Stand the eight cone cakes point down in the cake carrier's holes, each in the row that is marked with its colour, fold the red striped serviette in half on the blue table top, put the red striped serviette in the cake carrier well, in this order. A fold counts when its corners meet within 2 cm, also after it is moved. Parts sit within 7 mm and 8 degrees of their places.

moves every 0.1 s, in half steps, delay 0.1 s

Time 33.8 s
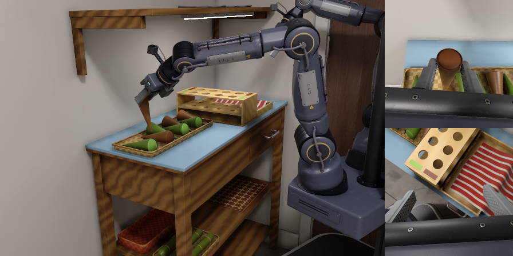C518 R571544614442581493488500599110e677517593 L458569538439562549561498579039e572520502

L563446620516538516500
L566454624516538515496
L567466621513538511509
L570472623511538510500
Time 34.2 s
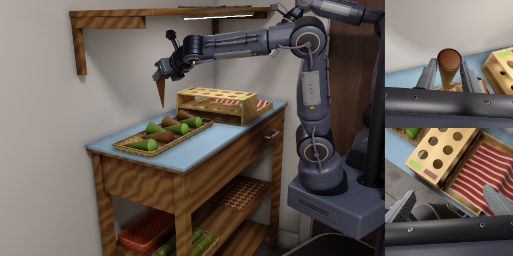C518 R571544614442581493488500599110e677517593 L471555563449546573581497559037e576520501

L571478627510538508497
L570482625510538508509
L572486622510538506500
L571490620509538504500
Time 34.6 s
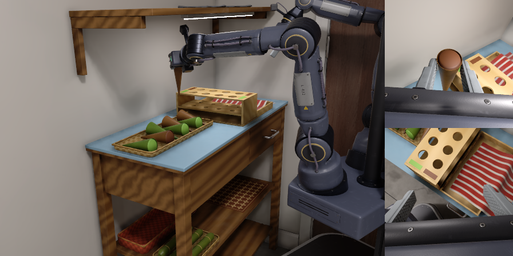C518 R571544614442581493488500599110e677517593 L487550594472536589595499530037e571521502

L573496618507540502500
L567500605507538502500
L553502580506532500500
L535502551504522499500e460516522
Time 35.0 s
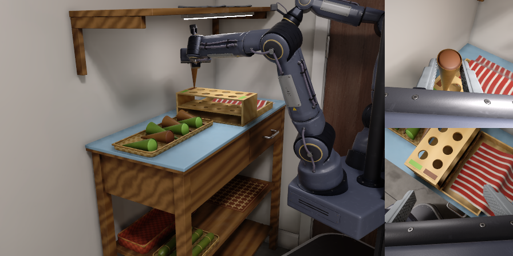C518 R571544614442581493488500599110e677517593 L502549619498530595600501502037e559524509

L518498522502510500500
hold
hold
hold
